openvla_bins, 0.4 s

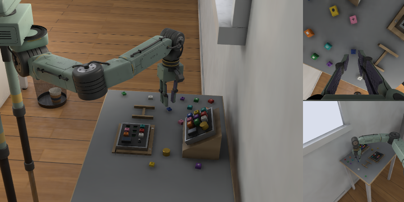R 66 -8 1632, -2 85 53, -90 21 -38, 26. Base. Camera 1694, 2 -85 -52

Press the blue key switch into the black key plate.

128 139 134 128 130 129 55 128 128 128
